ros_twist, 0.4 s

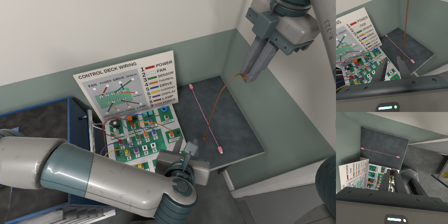R 631 -429 456, -2 6 -100, -94 -33 0, 15. L 525 -271 259, 69 -20 -70, -28 -96 0, 37. Base. Camera 335 -225 805, 49 2 -87, -4 -100 -5

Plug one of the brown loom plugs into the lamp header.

right_twist: {linear: {x: -0.044, y: 0.083, z: 0.025}, angular: {x: 0.21, y: 0.03, z: -0.66}}
right_gripper: {position: 0.000}
left_twist: {linear: {x: 0.000, y: 0.000, z: 0.000}, angular: {x: 0.00, y: 0.00, z: 0.00}}
left_gripper: {position: 0.037}
cmd_vel: {linear: {x: 0.000, y: 0.000}, angular: {z: 0.000}}
